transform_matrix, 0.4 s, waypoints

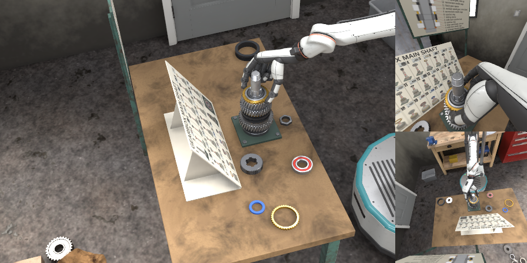R 771 -42 190, 47 33 -82, 57 -82 0, 59, tips 21 11 177, 21 122 178, 9 62 106, -14 57 94, -31 55 84. Camera 1065 1255 1510, -4 -66 -75, -98 15 -9
matrix: 0.673 0.573 0.467 0.771 0.470 -0.819 0.329 -0.042 0.571 -0.002 -0.821 0.190; gripper: 0.059; thumb: 0.021 0.011 0.177; index: 0.021 0.122 0.178; middle: 0.009 0.062 0.106; ring: -0.014 0.057 0.094; little: -0.031 0.055 0.084

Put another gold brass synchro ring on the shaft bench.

matrix: 0.673 0.573 0.467 0.771 0.469 -0.820 0.329 -0.042 0.571 -0.002 -0.821 0.190; gripper: 0.041; thumb: 0.022 0.030 0.176; index: 0.022 0.103 0.177; middle: 0.009 0.062 0.097; ring: -0.014 0.057 0.087; little: -0.029 0.057 0.079
